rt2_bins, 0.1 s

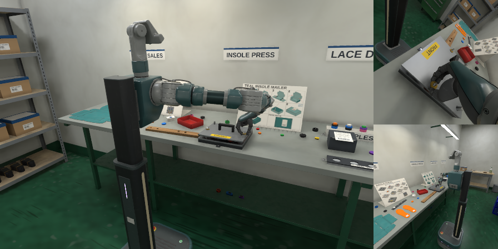R 452 -397 61, 0 0 -100, -18 98 0, 17, tips 15 31 124, 24 62 125, 6 64 125, -10 43 56, -22 42 51. Base. Camera -795 -733 603, 81 47 -35, 49 -87 -4

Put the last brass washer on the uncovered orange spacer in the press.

0 128 128 128 128 128 128 206 128 128 128 128 129 128 128 128 128 128 128 128 128 128 128 128 128 128
